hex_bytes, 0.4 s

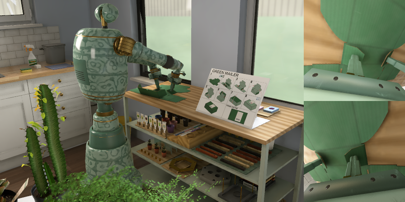R 134 648 2270, -22 96 20, 68 30 -68, 0. L 26 647 2376, 21 95 -22, 67 -30 -67, 0. Base. Camera 677, -1 31 95, 100 4 0

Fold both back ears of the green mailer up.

7F19995F070D7FA801FFF80866B5F38E37F57FBFFF800800800
